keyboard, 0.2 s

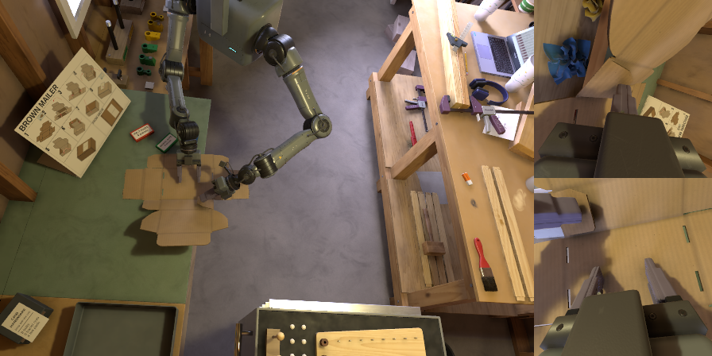R -124 1357 626, 5 74 -67, -100 0 -7, 65. L -58 1330 533, -80 51 -32, -50 -86 -11, 0. Base. Camera 2238, 13 89 43, 99 -15 0

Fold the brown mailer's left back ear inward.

L> d5 r4 w13
